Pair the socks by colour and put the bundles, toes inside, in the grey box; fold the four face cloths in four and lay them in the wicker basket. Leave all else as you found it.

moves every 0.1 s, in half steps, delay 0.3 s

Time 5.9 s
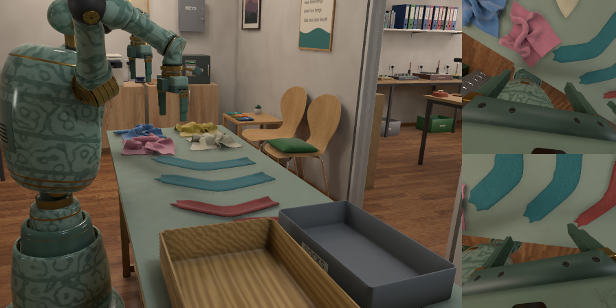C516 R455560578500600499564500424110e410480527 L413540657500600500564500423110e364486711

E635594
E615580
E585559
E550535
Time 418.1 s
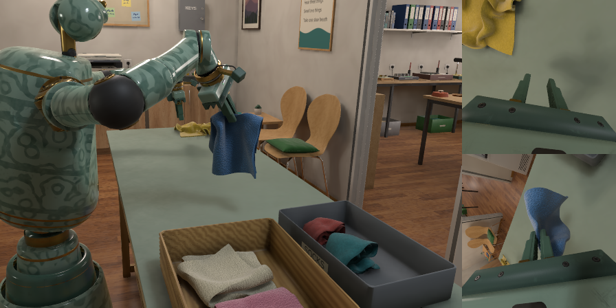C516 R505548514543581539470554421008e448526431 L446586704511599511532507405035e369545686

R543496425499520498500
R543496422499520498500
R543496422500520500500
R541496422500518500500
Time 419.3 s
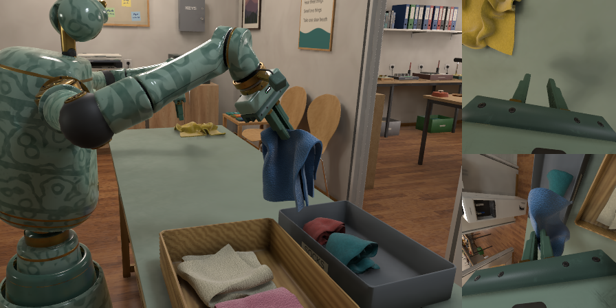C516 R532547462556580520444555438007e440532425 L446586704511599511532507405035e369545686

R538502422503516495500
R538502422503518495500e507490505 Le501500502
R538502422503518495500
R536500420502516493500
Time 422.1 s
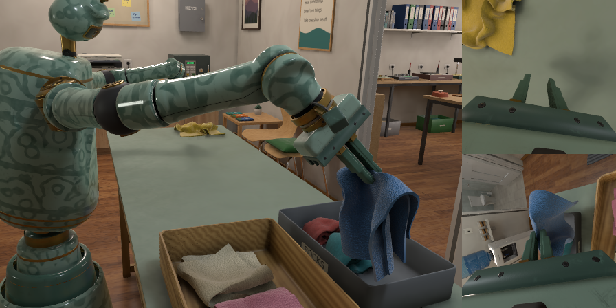C516 R556550411569572502433565464007e452528434 L446586704511599511532507405035e369545686

hold
hold
hold
hold
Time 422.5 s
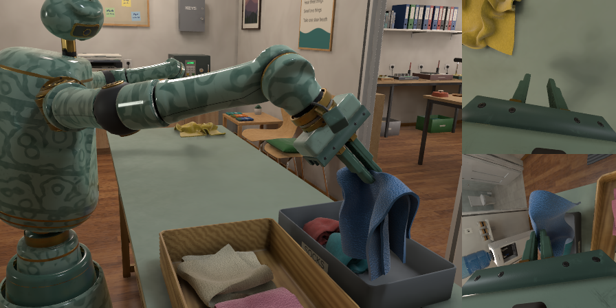C516 R556550411569572502433565464007e452528434 L446586704511599511532507405035e369545686

hold
hold
hold
hold
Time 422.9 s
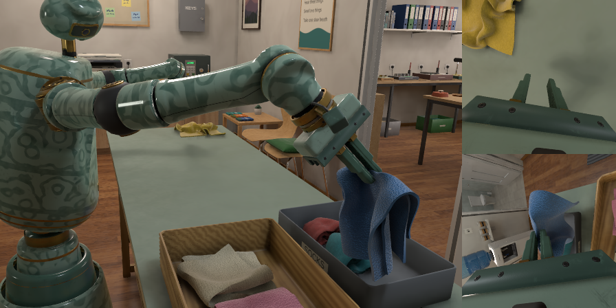C516 R556550411569572502433565464007e452528434 L446586704511599511532507405035e369545686

R496520498
R496542498
R492548496502500499500
R490542497503500498500
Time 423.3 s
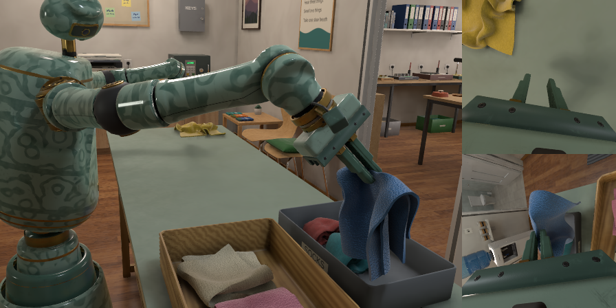C516 R556550411569572502433565464007e451529433 L446586704511599511532507405035e369545686

R486532495
R484526495
R478522494
R471518491501500502500
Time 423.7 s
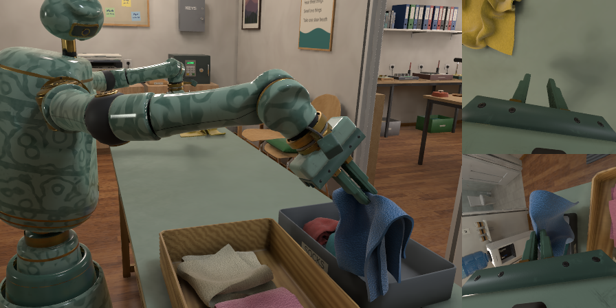C516 R555561410570571502434566464007e447533429 L446586704511599511532507405035e369545686

R467514489502502503500
R463512487
R459512488502500503500
R458512486505500504500
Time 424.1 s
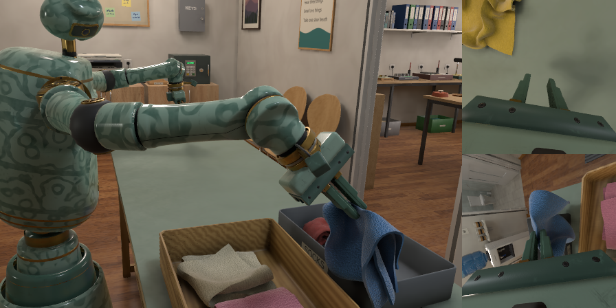C516 R550566408569572502434565464007e441535426 L446586704511599511532507405035e369545686

R462512488
R465514489502502503500
R466516488502502506500
R466518488502500506500
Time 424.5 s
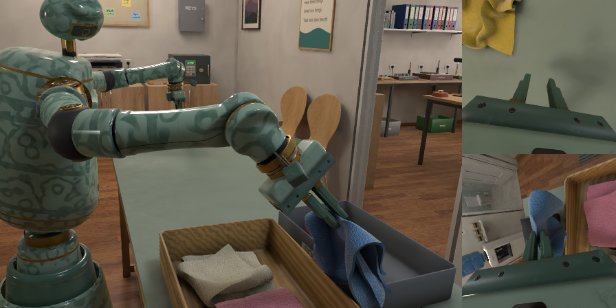C516 R541569405568573503432565466007e433537422 L446586704511599511532507405035e369545686

R467520489502500506500
R467522489502502506500
R470520490501502504500e478512494 Le500498500
R470520490501502504500
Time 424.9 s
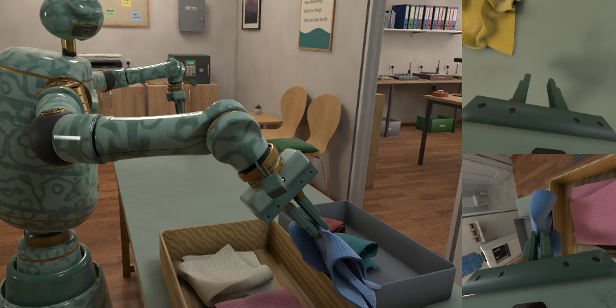C516 R534573403566575504430563466007e427538419 L446586704511599511532507405035e369545686

R467520489500502507500
R467522489501502509500
R467522489500502507500
R469522491499502508500
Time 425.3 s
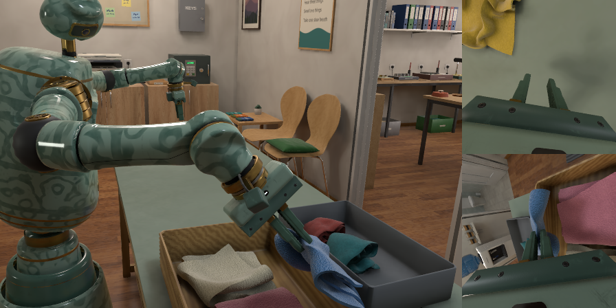C516 R527577401563577504427561467007e422540418 L446586704511599511532507405035e369544686

R467522489497502510500
R469522491497502510500
R469522488497502510500
R470522490499500508500
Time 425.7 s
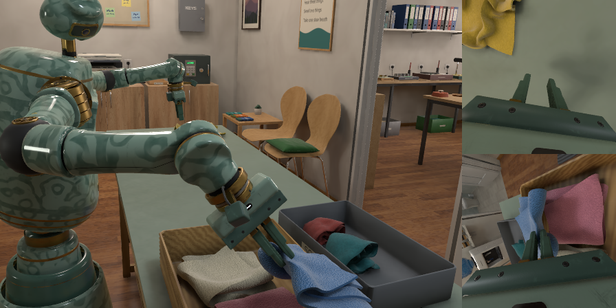C516 R520582399559581502424556468007e417541417 L446586704511599511532507405035e369544686

R471522491499502508500
R474522492497502510500e489508498
R474522492497502512500
R474522492497502512500
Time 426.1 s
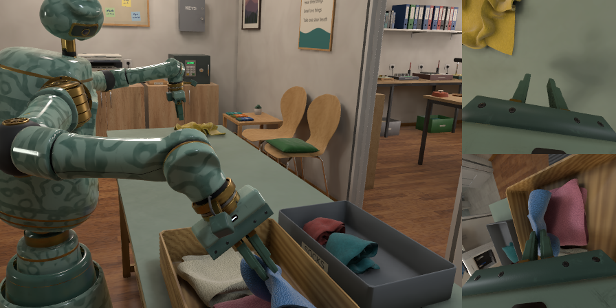C516 R514587396554584501420551467007e414542416 L446586704511599511532507405035e369544686

R477520492498502511500
R477520492498502511500
R478520494495502511500
R480520493495502511500
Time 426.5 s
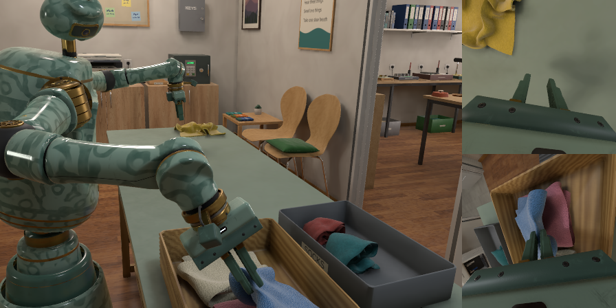C516 R508592395547588498416544467007e412542416 L446586704511599511532507405035e369544686

R480520493497502512500
R482518493498502511500
R490510497498502507500
hold
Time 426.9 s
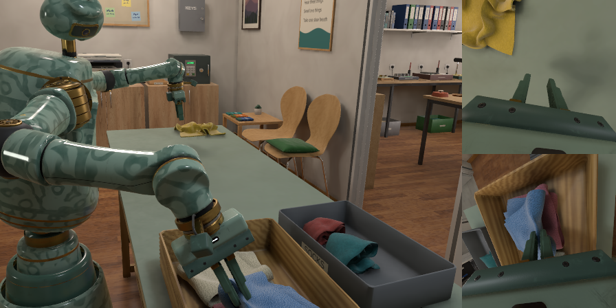C516 R504597393541591495413537468007e412542416 L446586704511599511532507405035e369544686

R497500500
hold
hold
hold
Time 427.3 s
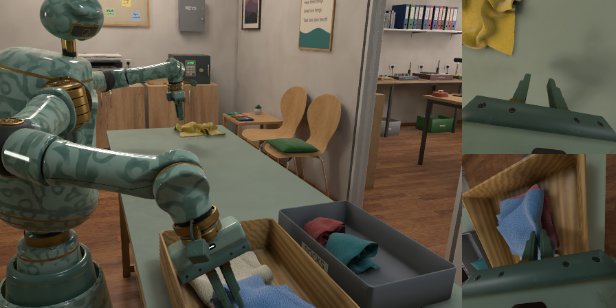C516 R502599392537593494411534468007e412542416 L446586704511599511532507405035e369544686

hold
R497508500498500507500
R497518500497502510506
R500514500499502508500
R500502500499500506506
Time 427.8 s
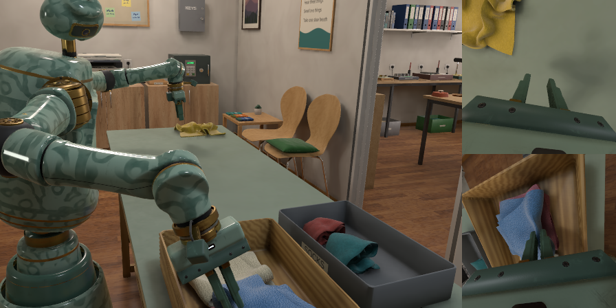C516 R502600392536593493411532468007e412541416 L446586704511599511532507405035e369544686

R497498500499500506500
R497496500499502506509
R500496500498502504500
R500494500498500504503
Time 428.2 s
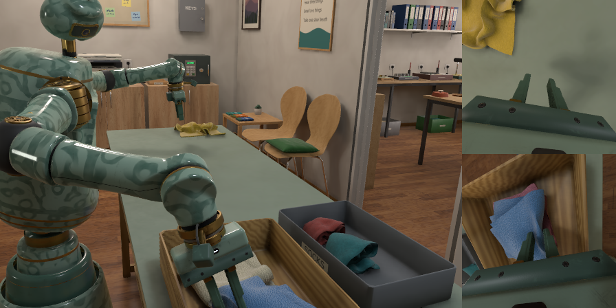C516 R501601392531595492409527468020e415541417 L446586704511599511532507405035e369544686

R500486500
R500474500498500501503
R501458502
R503444500
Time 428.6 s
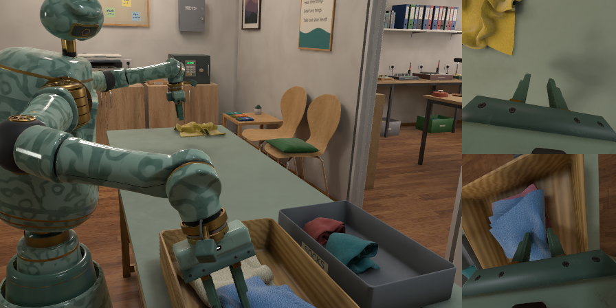C516 R501599392528596491408524469032e416540417 L446586704511599511532507405035e369544686

R504438502e507504500
R505438504500498500504e510502503
R510442510499496498500
R514444519498496497500
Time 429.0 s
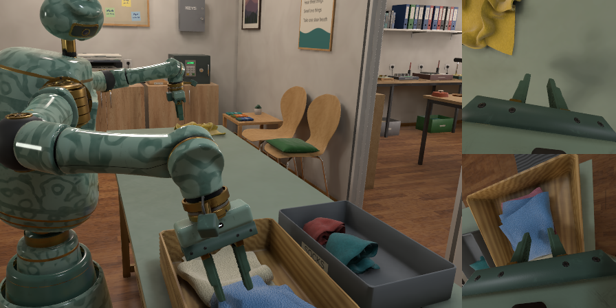C516 R502588393528595490408524469035e416540417 L446586704511599511532507406035e369544686

R517444530498496494500
R518446531498496494500
R513466521
hold
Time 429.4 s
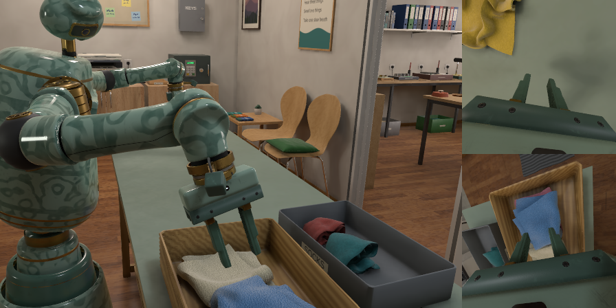C516 R505576397531595490410526466039e418539417 L446586704511599511532507405035e369544686

hold
hold
R497500510496486505500
R497500520490474510500
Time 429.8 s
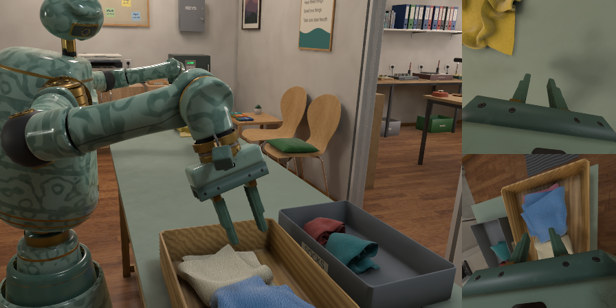C516 R507571399532594490410527465039e420538417 L446586704511599511532507405035e369544686

R497500522489470513500
R497500522491470511500
R498500521491470511500
R497500520491468511500
